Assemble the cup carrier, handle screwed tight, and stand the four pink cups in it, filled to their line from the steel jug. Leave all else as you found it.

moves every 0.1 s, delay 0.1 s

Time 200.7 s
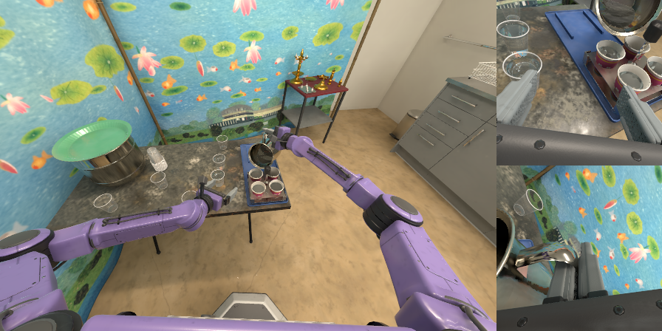C545 R518614418440521577512407535008e587595300 L475640358539542582590500457094e379596279 E502547

hold
hold
hold
hold
hold
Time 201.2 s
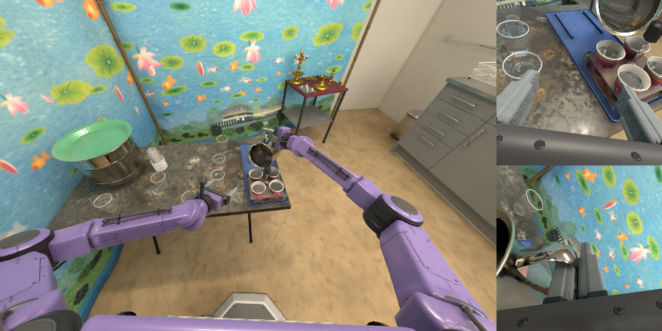C545 R518614418440521577512407535008e587595300 L475640358539542582590500457094e379596279 E502547

hold
hold
hold
hold
hold
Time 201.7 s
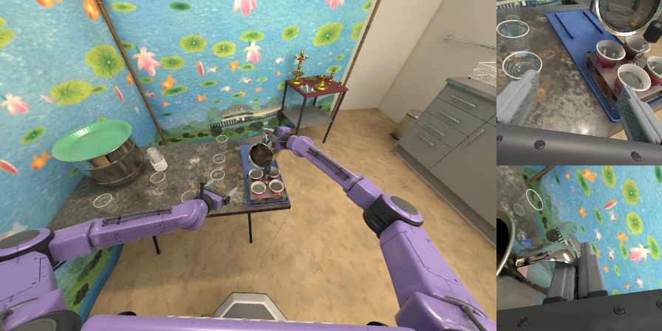C545 R518614418440521577512407535008e587595300 L475640358539542582590500457094e379596279 E502547

hold
hold
hold
hold
hold
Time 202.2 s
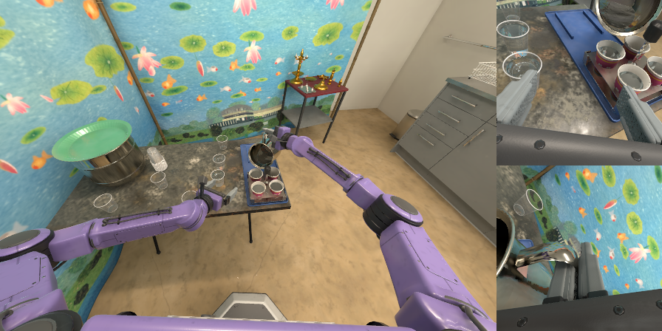C545 R518614418440521577512407535008e587595300 L475640358539542582590500457094e379596279 E502547

hold
hold
hold
hold
hold
